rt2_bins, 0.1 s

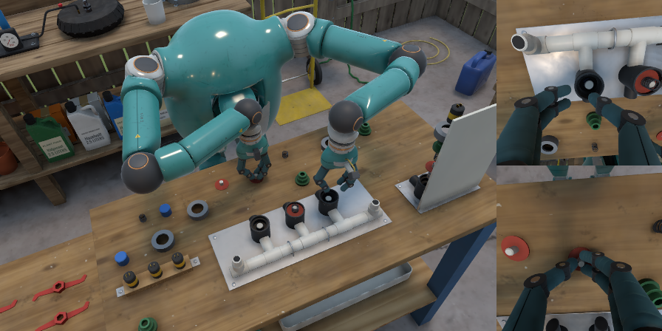R 296 -24 874, 0 0 -100, 0 100 0, 2, tips 0 -10 146, 12 8 147, -12 9 148. L 478 132 937, -1 -2 -100, -12 -99 2, 25, tips 0 22 146, 12 -20 146, -12 -20 147. Base. Camera 1012 -249 1725, -65 19 -73, 37 93 -9

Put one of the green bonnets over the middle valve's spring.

0 132 127 143 128 128 128 255 128 131 127 128 127 127 128 125 127 109 123 129 128 128 128 206 128 128 128 128 128 128 128 128 128 128 128 128
